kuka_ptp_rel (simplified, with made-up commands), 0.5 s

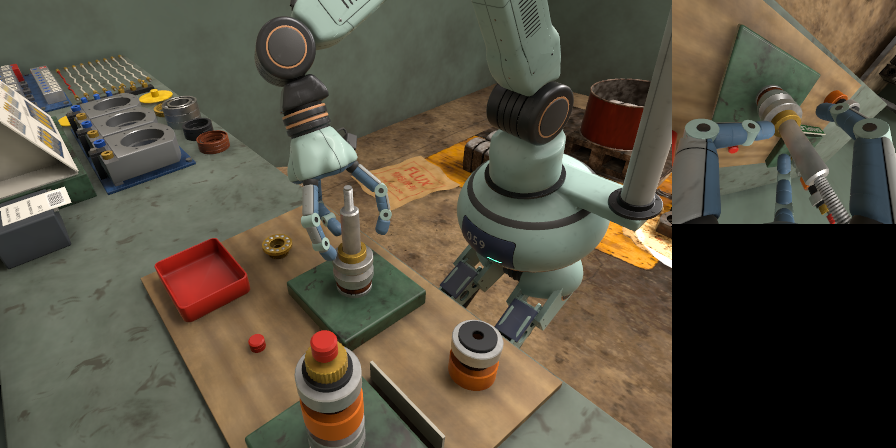R joints 5 11 95 31 68 -107, 465 74 985, 1 46 -89, 2 89 46, 62, tips 0 -20 133, 42 24 147, -42 24 147. Torso joints 156. Base. Camera 734 474 1365, -43 -68 -60, -81 58 -7

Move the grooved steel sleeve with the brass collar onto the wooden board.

PTP_REL {A1 -0.65, A2 2.50, A3 3.32, A4 1.41, A5 -5.30, A6 -2.79}
GRIP(62.6)
